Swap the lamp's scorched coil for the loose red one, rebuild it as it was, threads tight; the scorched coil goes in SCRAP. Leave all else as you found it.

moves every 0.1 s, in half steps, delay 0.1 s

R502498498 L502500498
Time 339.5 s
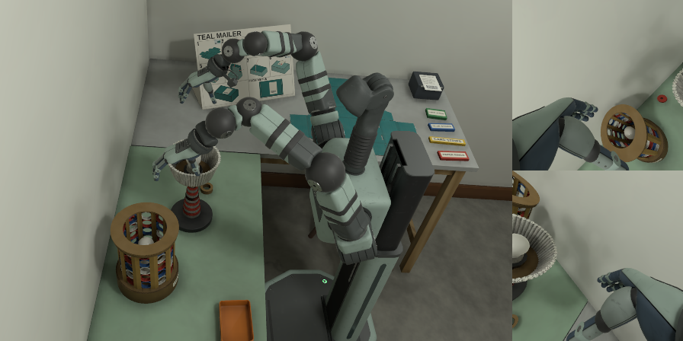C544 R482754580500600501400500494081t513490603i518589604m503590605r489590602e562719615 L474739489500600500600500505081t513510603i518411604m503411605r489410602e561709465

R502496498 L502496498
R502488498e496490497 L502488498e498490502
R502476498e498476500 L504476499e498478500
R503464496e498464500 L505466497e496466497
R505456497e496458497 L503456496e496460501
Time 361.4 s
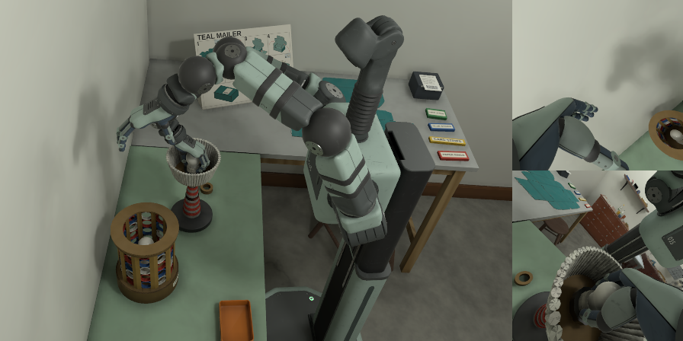C544 R482783538499600500599501489031t513519604i517561605m503562605r490557602e504697560 L461689461500600500600500509081t513510603i518411604m503411605r489410602e549658440

R502498498500468500500t502532488i500480495m501488497
R502498498500446502500t502530489i500481495
R503498496500428502500t500522493i499485496m501490497
R503500496500408502500t500517495i499489497m501492498
R503498496502392502500
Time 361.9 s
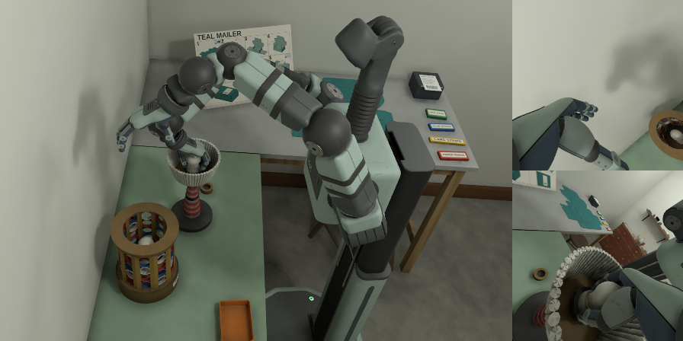C544 R482783538499600500595501532031t513518604i518561605m503563605r490557602e505693548 L461689460500600500600500509081t513510603i518411604m503411605r489410602e549658440

R503498496502386502500t499519495i500488497
R503498496502384500500t501528491i499483496m500489497
R503498496500384500500t502534487i499480494m500488496
R505498497500384502500t502535486i499479494m500487496
R507498497500384502500t502535485i499478493m500486496r500498500
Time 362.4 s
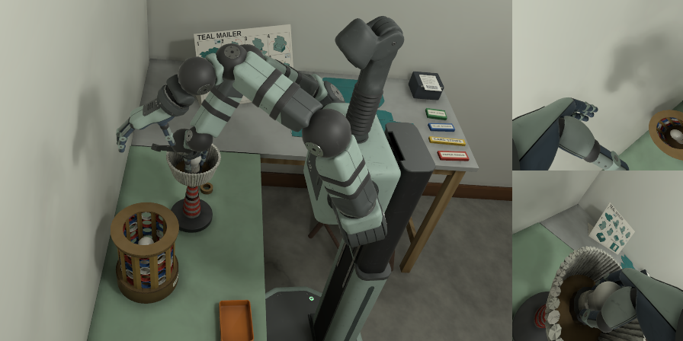C544 R482783538500600500531500595031t513518604i518561605m504562605r490557602e514683530 L461689460500600500600500509081t513510603i518411604m503411605r489410602e549658440

R507500497500384502500t502535486
R507500497500386500500t501533486r500499500
R507500497498384500500t501531488i500480494m501487496
R508500499498386500500t500528490i500482495m501488497
R508500499498390502500t499525492i500483496m501489497
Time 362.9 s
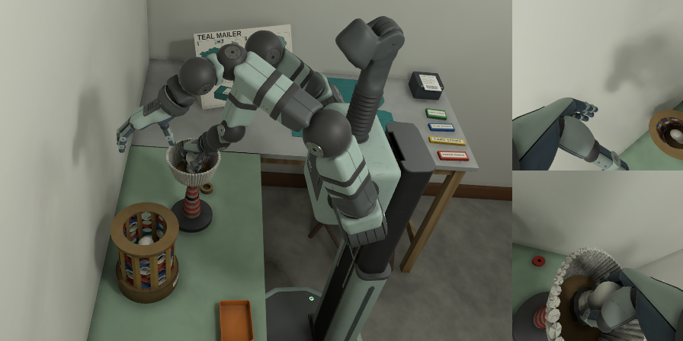C544 R482783537501600500426501567031t513519604i518561605m503562605r490555602e523672530 L461689460500600500600500509081t513510603i518411604m503411605r489410602e549658440

R508500499500402502500t499524493i499484496
R508500501498416502500t499522493i499485496
R508502501498424500500t500521494i499486497m500490497
R508502503498424500500
R508502503500422500500t501526492i500483496m501488497
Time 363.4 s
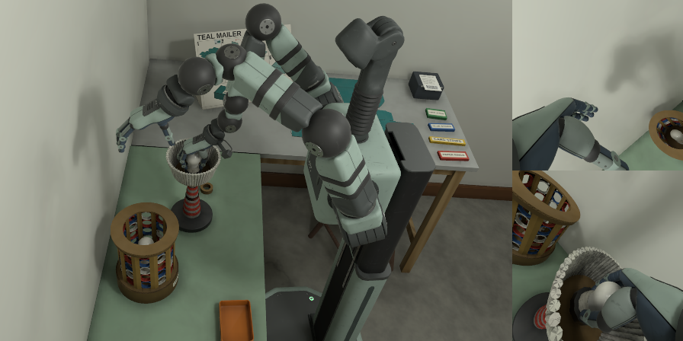C544 R483783537501600501400501493031t512518604i518562605m503563605r490555602e523669556 L461689460500600500600500509081t513510603i518411604m503411605r489410602e549658440

R506502503500422500500t501528490i500481494m501487496
R506502503498410500500t501529490e515532586
R506502503498396500500
R504500503500386502500
R504500503500384502500i498482495
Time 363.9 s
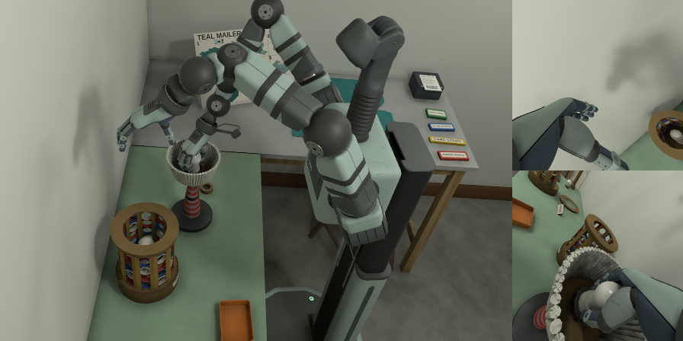C544 R483783537501600501438501422031t511519604i519561605m504563605r490555602e527675583 L461689461500600500600500509081t513510603i518411604m503411605r489410602e549658441

R503500505500384500500
R501500504500384500500t503527491i498483495
R500500502500384500500t503526492i499483496r500496499
R500500502500384500500
R500500502502384500500t502525492m500488497
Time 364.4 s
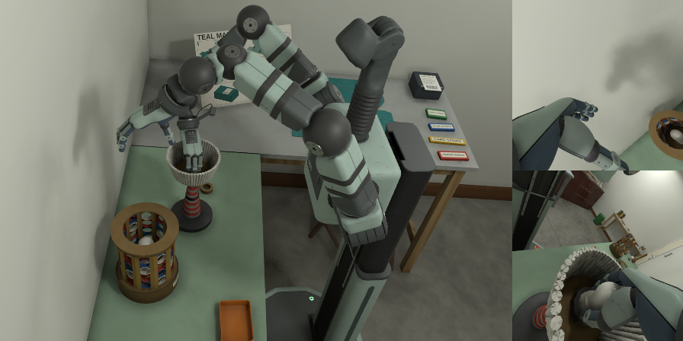C544 R483783538499600501537501407031t512518604i518561605m504563605r489554602e518681577 L461689461500600500600500509081t513510603i518411604m503411605r489410602e548658441

R500500502502384500500i499484496r500499500
R500500500502384500500
R500500500502386500500
R500500498502396500500t502524493r500501500
R500500498500410500500
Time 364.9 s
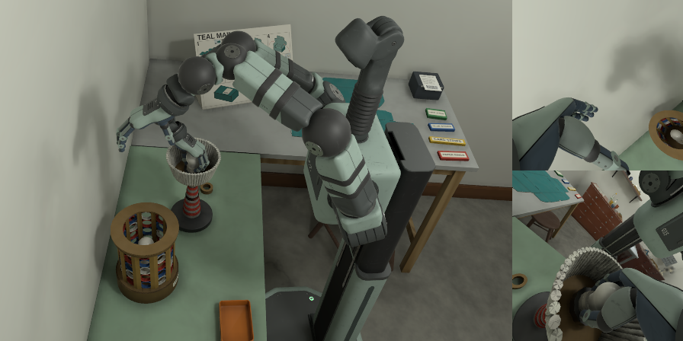C544 R483783538499600500597501475031t512518604i518561605m503562605r489554602e509686549 L461689461500600500600500509081t513510603i518411604m503411605r489410602e549658441

R500500498500432500500m501489497
R500500498500454500500i499485496m501490497r501498499
R502500498500476500500t500524493
R502500498500490500500
hold
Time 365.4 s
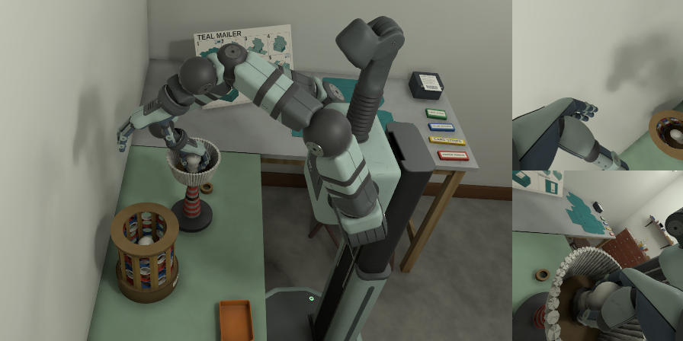C544 R482783538500600500595500530031t513518605i517561605m504562605r490553601e511688529 L461689460500600500600500509081t513510603i518411604m503411605r489410602e549658441

hold
R502498498500504502500t500521494i500487497m500491498
R504496499500508502500t500509498i500495499m500496499
R505494497500516500500t500499500i499500500m501500500r500501500
R505492497500528500500i500501500m500501500
